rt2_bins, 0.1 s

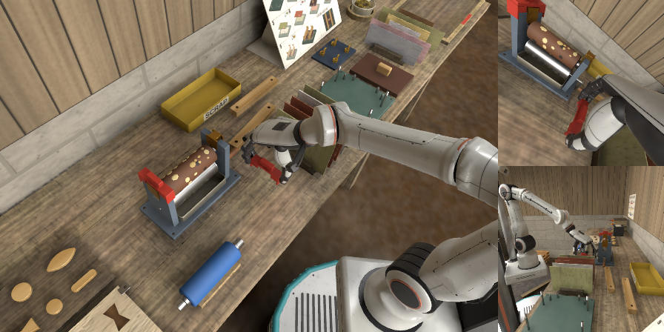R 409 -295 82, -1 1 -100, 82 -57 -1, 93, tips 22 10 177, 34 124 178, 9 124 178, -14 60 79, -31 60 73. Base. Camera 449 299 915, 1 -58 -82, -99 -9 5

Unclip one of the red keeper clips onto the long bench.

0 128 128 120 128 128 128 109 128 128 128 128 128 128 128 128 128 128 128 128 128 128 128 128 128 128
